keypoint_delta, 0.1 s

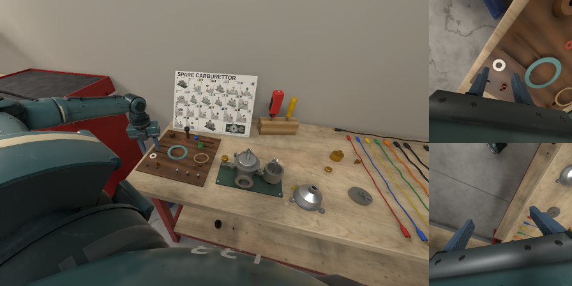R 455 232 -17, 0 100 -1, -38 0 92, 110. L -274 471 500, 1 100 1, 99 -1 16, 45. Base. Head 38 42. Camera 1332, 0 66 75, 100 0 0

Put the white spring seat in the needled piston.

R500500500 L494517502499500500499500501 B500500500
